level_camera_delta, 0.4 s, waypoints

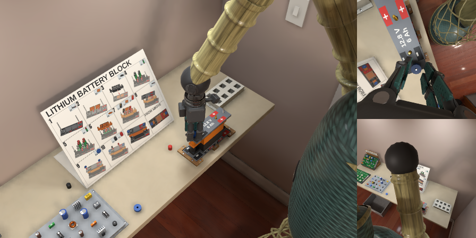R 48 986 826, 0 100 0, 13 0 -99, 33. Camera 1964, 0 75 67, 100 0 0

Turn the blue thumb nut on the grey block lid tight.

R501494501500399499500
